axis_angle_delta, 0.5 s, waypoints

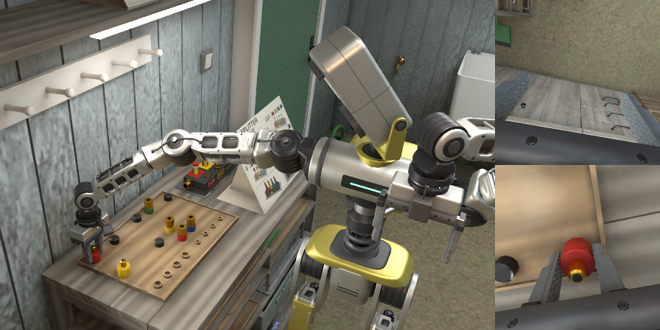R 284 -705 852, 0 0 -100, 100 1 0, 36. L 381 135 1311, 0 0 -100, 0 100 0, 110. Base. Camera 1133 153 1857, -78 -35 -51, -44 90 6

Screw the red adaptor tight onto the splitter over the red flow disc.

right position: -2.0 0.1 7.2; gripper: 2.6
base: 0.0 0.0 0.0
